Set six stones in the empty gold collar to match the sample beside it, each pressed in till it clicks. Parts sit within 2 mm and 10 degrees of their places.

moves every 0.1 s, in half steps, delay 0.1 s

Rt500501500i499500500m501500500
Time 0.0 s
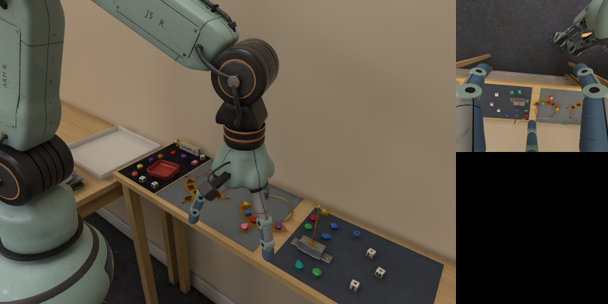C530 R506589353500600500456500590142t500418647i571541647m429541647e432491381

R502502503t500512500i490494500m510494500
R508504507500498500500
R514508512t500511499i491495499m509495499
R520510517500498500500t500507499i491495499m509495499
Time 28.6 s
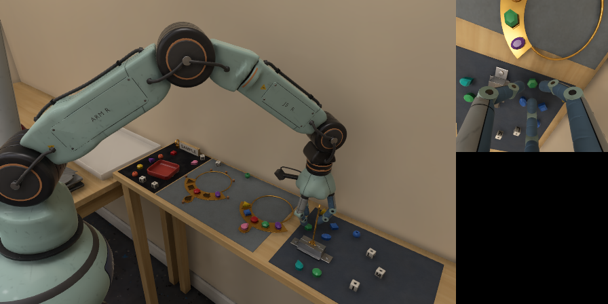C530 R555638409500600500576500565029t500477647i520511647m480511647e481531398

R500520500
R500526500
R498526501
R498524501
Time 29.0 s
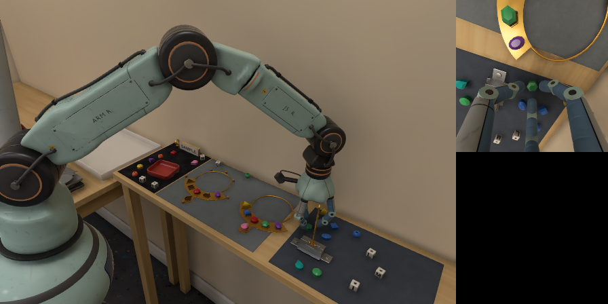C530 R555641409500600500576500565029t500477647i520511647m480511647e483532398

R500520500
R500512500
R500508500
Rt500505500i495498500m504498500
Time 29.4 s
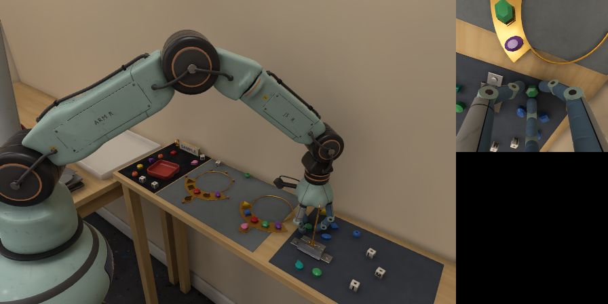C530 R555645409500600500576500565029t500477647i520511647m480511647e484534398

hold
Rt500505500m504498500
Rt500505500i495498500m505498500
Rt500505500i496498500m504498500
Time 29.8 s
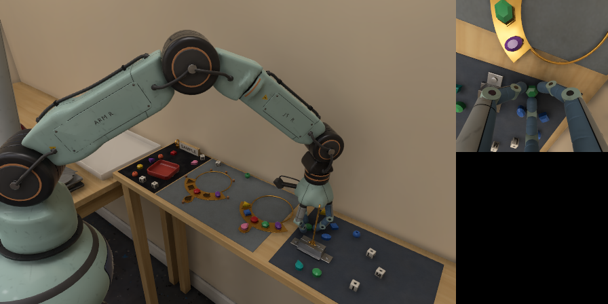C530 R555645409500600500576500565021t500481647i516509647m484509647e484534398

Rt500505500i496497500m504497500
Rt500501499i499499499m501499499
R500508500t500505498i494496497m506496497
Rt500509495i489494493m511494493
Rt500511494i486492492m514492492
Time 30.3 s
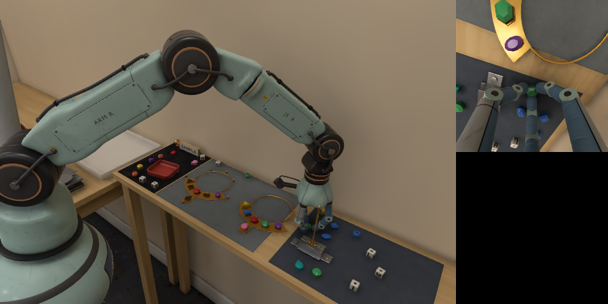C530 R555645409500600500576500565016t500484647i514508647m486508647e484534398

Rt500511495
Rm513493493
Ri487493493
hold
hold
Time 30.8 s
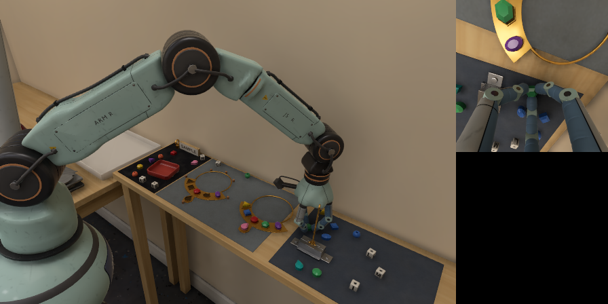C530 R555645409500600500576500565013t500485646i513507646m487507646e484534398

R501486502
R497466502502500499500
R477448510502502499500
R453442520500506500500
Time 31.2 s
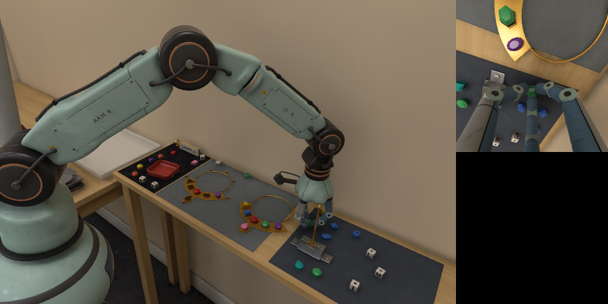C530 R554641409500600500576500565013t500485646i513507646m487508646e482532398

R428454534500510500500
R414476542500512500500
R409492542500514500500
R406498545500514503500
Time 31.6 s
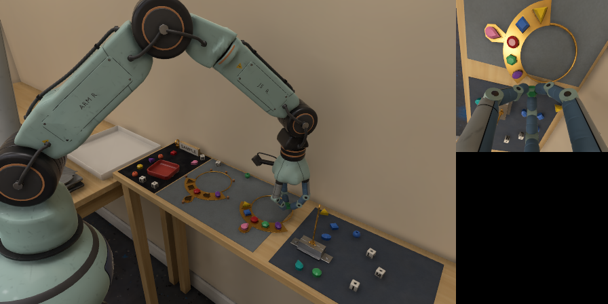C530 R538633417501600500581499559013t500485646i513507646m487508646e472519401

R408498544500514503500
R409500542501514502500
R407500542501512502500
R405500543501512502500
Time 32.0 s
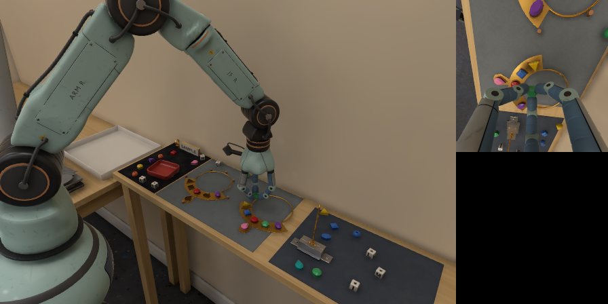C530 R520633426501600500586499551013t500485646i513507646m487508646e461510405

R408500544501514502500
R409502542501514502500
R411508541500512500500
R419518538500512500500
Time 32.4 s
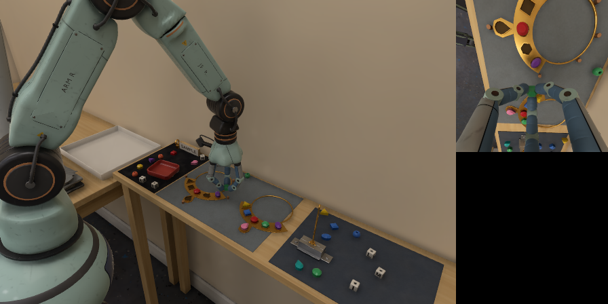C530 R497633437501600500591499541013t500485646i513507646m487508646e451504408

R435530531501514502500
R457538519500512503500
R478536511500510503500
R494524505501508502500
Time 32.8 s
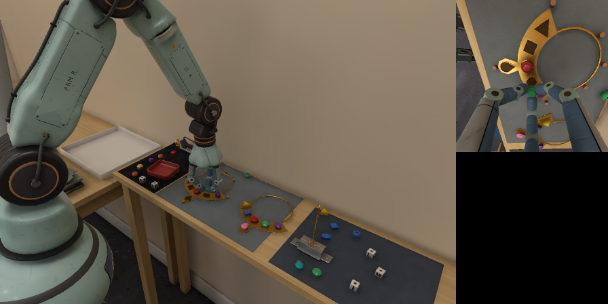C530 R485640443501600499595500532013t500485646i513507646m487508646e448504413

R500512500
R502504499
hold
R500500500
hold
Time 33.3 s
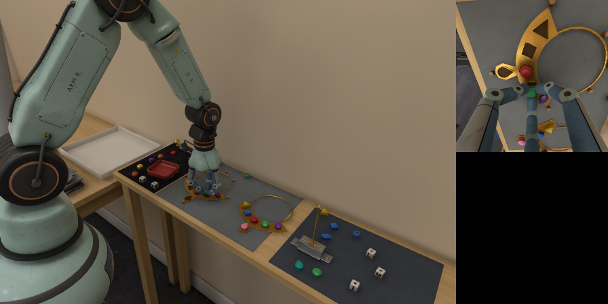C530 R485642444500600500596500529013t500485646i513507646m487508646e449506415

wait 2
R500504500497500500500
R498508501496502501500
R500510503
R500508500
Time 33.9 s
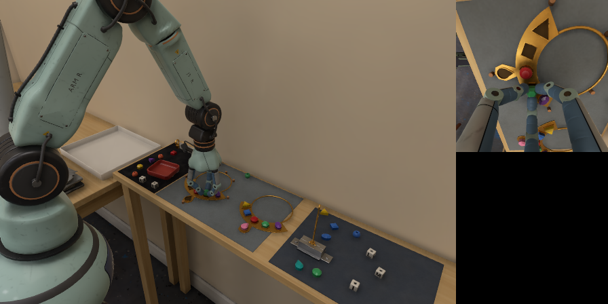C530 R485643444500600498596501529013t500485646i513507646m487508646e450506415

R499508498
R500508500
R500506500
hold
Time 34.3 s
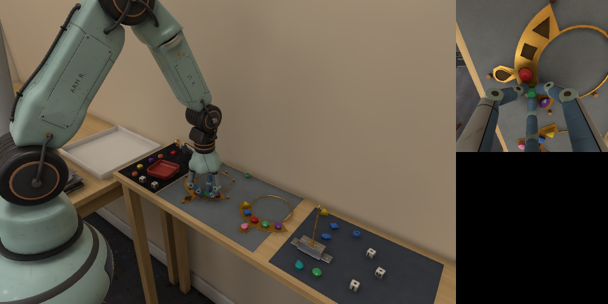C530 R485645444500600498596501529013t500485646i513507646m487508646e451507416

hold
Rt500505498i493497497m507496497
Rt500500499i499500500m501500500
Rt500498500i502501500m498501500
Rt500497500i503502500m497502500
hold
Rt500498500i502501500
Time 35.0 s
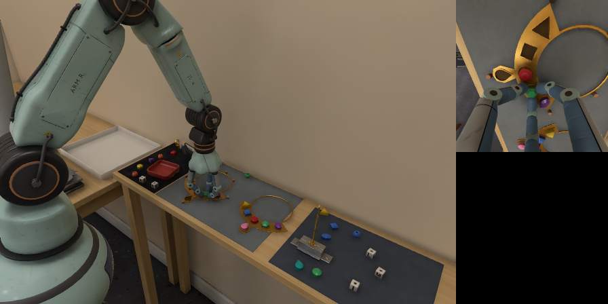C530 R485645444500600498596501529018t500483646i514509646m485509646e451507416

R500496500
R500488500t500498500
R500482500502500499500t500503501i498498501m503498501
R500480500503500498500
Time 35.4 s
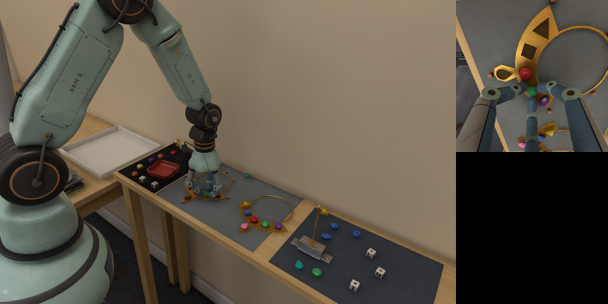C530 R485643444500600498596501529021t500481646i516509646m484510646e450507416

R500484500503500500500t500504500i497498500m504498500
R500488500t500505500i496498500m505497500
Rt500505500i496498500m505497500
R500498500t500505500i496498500m505497500
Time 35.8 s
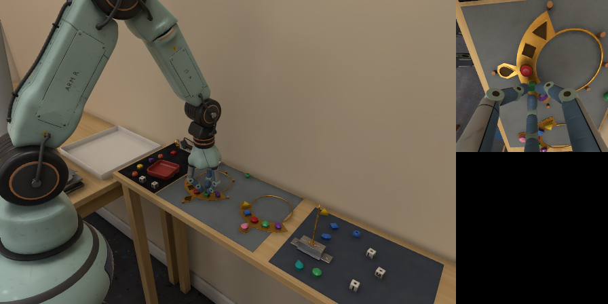C530 R485640444500600500596500529013t500486646i513507646m488507647e448505414

Rt500505500i496498500m505497500
Rt500505500i496498500m505497500
R500502500t500505500i496498500m505497500
R500504500i495497500
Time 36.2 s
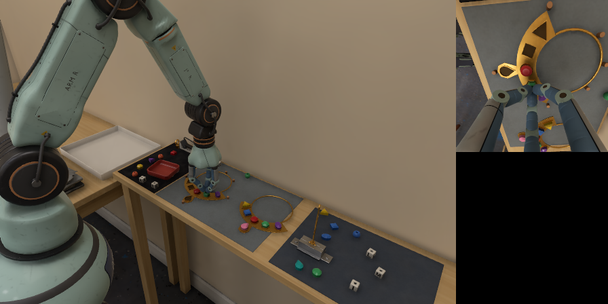C530 R485640444500600500596500529001t500492647i508505647m493504648e448505414

R500506500t500504498i496498498m505497497
R500508500t500506497i494496496m508495495
R500514500i494497497m507495496
R500520500i494497497m508495496
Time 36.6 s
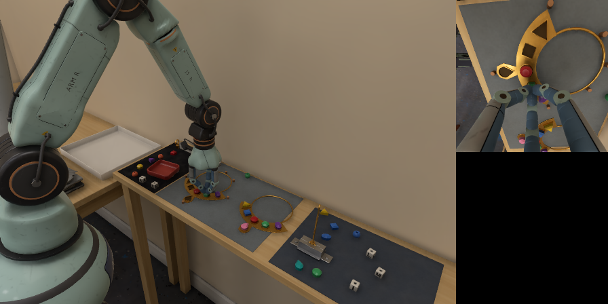C530 R485641444500600500596500529000t500493647i507504647m494504648e449505414

R498530501
R498538501500500500500t500508496i491495495m511494494
R498542501
hold
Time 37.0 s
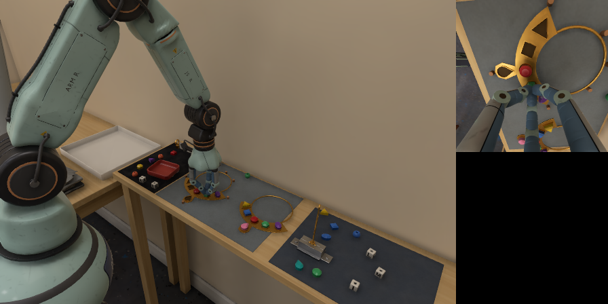C530 R485642443501600500596499529000t500493647i507504647m493504647e450506415

R498542501
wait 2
R498518501
R498496501t500508497i491495496
R500476500t500503498i495497497m506496496
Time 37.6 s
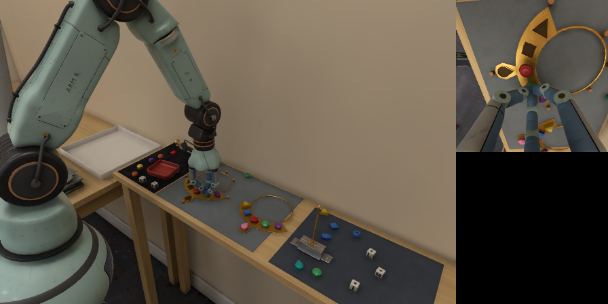C530 R485642444500600500596500529000t500494647i507504647m494504648e449506415

R509460498t500494499i504502499m496501498
R540460490502494499500t500488500i509505500m490505499
R574468482502488499500t500489500
R596482478502482499500
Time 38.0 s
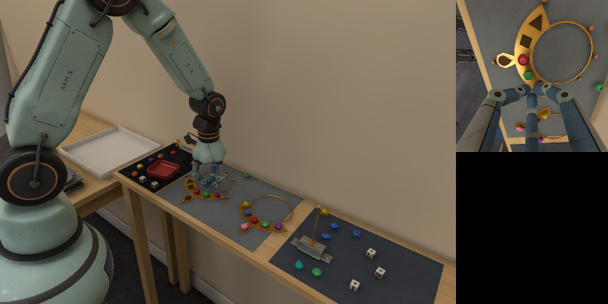C530 R491634442501600501595499532010t500486647i512506646m489506646e447503411

R602492476503478498500i503502500
R601498475502478496500
R599500476502478496500
R602502476502478496500
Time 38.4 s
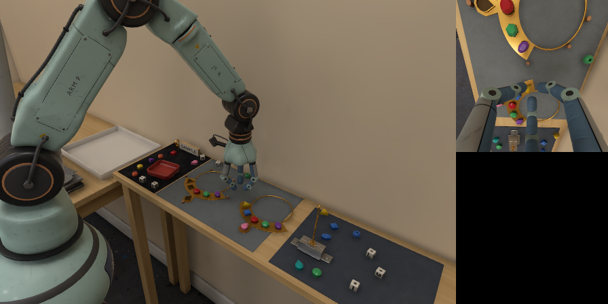C530 R513632436502600503589497546021t500481647i516509647m484509647e455507408

R602502476502478496500
R599500476501478494500
R599500476502476493500
R600502478504476495500
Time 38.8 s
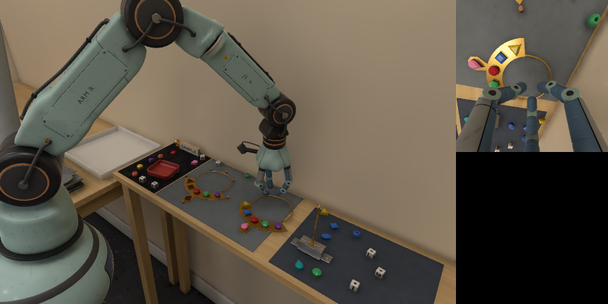C530 R532632431503600504581495559021t500481647i516509647m484509647e466515406

R602502476502478496500
R599504476501478494500
R593508478502478493500
R577514483502478493500
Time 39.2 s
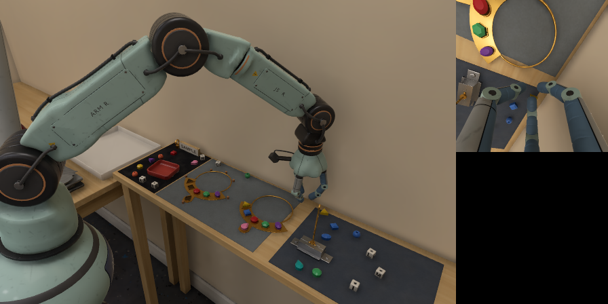C530 R557633425505600507567491574021t500481647i516509647m484509647e478527403

R561520485501478494500
R537522493501482494500
R515520496502488496500
R504512499500494497500
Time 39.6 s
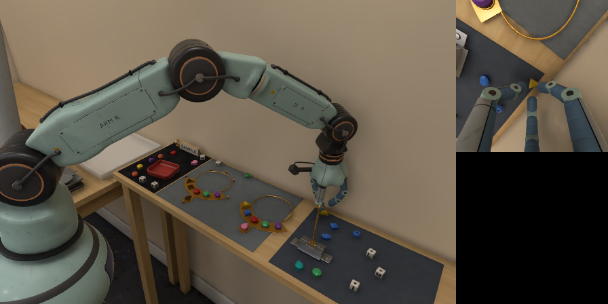C530 R568637422507599509555488583021t500481647i516509647m484509647e485539401

hold
R498502501
hold
hold
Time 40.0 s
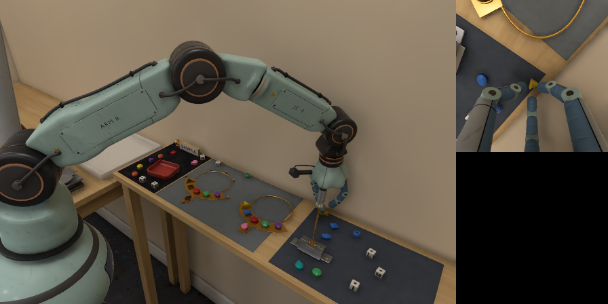C530 R568638422508599509554488584021t500481647i516509647m484509647e486540401

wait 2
R500510500
R501522502
R502530503
R504528502t500501500i499500500m501499500
